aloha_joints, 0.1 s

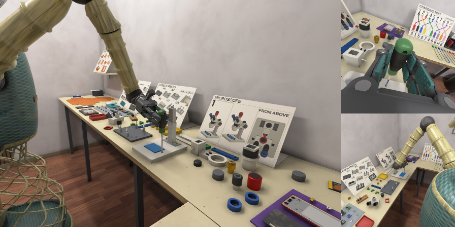R joints 133 18 15 115 -108 -87 -28, 727 -417 174, 27 -91 -32, -95 -30 2, 32. Torso joints 552. Base. Camera 461 -1110 393, 40 88 -25, 91 -41 2
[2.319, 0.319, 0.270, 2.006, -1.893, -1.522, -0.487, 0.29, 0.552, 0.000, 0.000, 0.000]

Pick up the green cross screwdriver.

[2.317, 0.318, 0.270, 2.007, -1.893, -1.522, -0.484, 0.17, 0.552, 0.000, 0.000, 0.000]
